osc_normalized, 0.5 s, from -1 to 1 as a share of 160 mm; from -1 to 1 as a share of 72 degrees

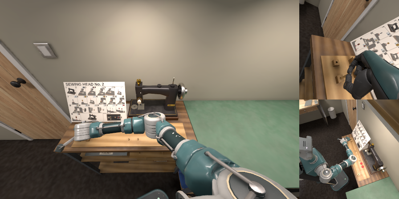R 546 242 59, 10 6 -99, 86 50 11, 0, tips 18 36 106, 19 53 108, 6 43 70, -10 40 63, -21 39 56. Base. Head -21 44. Camera 131 -30 654, 68 -25 -69, -35 -94 0

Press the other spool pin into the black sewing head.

[0.000, 0.000, 0.000, 0.000, 0.000, 0.000, 1.00, 0.000, 0.000, 0.000, 0.000, 0.000, 0.000, 0.000, 0.000, -0.006, 0.001, 0.006, -0.011, -0.003, 0.008, -0.010, 0.000, 0.000, 0.000, 0.000, 0.000]
